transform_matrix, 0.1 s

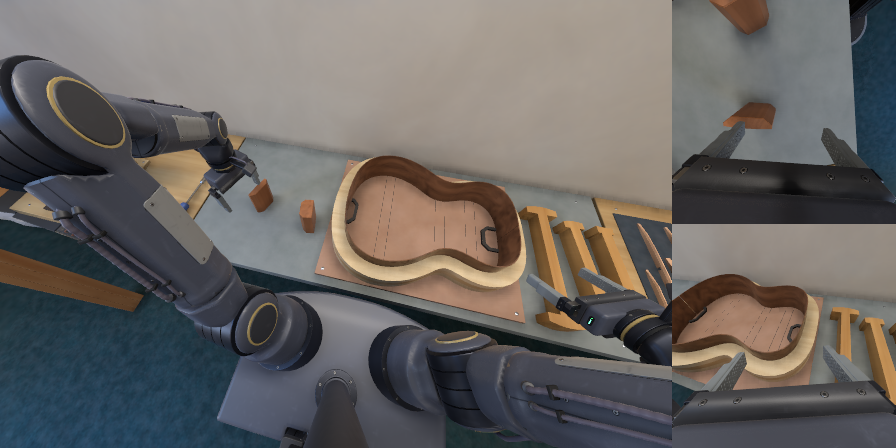R 289 -415 1051, 77 28 -58, 34 -94 0, 110. L 381 383 984, 0 -1 -100, -94 33 0, 110. Base. Head 13 60. Camera 36 15 1534, 49 12 -87, 23 -97 0
right matrix: 0.542 0.341 0.768 0.289 0.193 -0.940 0.281 -0.415 0.818 -0.004 -0.575 1.051; gripper: 0.110
left matrix: -0.331 -0.944 -0.001 0.381 -0.944 0.331 -0.006 0.383 0.006 -0.001 -1.000 0.984; gripper: 0.110
base: 0.000 0.000 0.000
head: 0.233 1.047

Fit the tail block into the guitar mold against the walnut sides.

right matrix: 0.542 0.341 0.768 0.289 0.194 -0.940 0.281 -0.415 0.818 -0.003 -0.575 1.051
left matrix: -0.331 -0.944 -0.001 0.387 -0.943 0.331 -0.006 0.381 0.006 -0.001 -1.000 0.984
